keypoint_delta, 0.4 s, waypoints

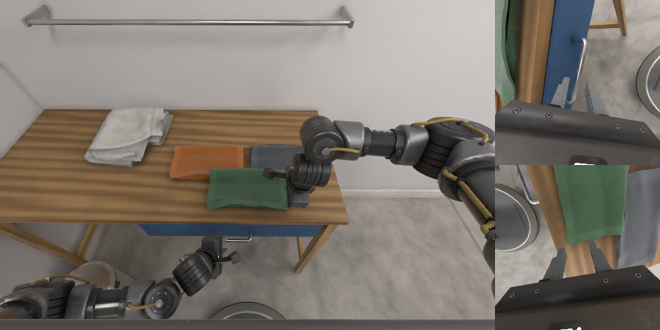R 126 609 353, -7 97 24, 0 -24 97, 44. L -77 747 250, 26 76 59, -1 61 -79, 31. Base. Head 0 52. Camera 1521, 0 79 61, 100 0 0

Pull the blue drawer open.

R500500500500500500500500500 L513540531501499500500499500 B500500500
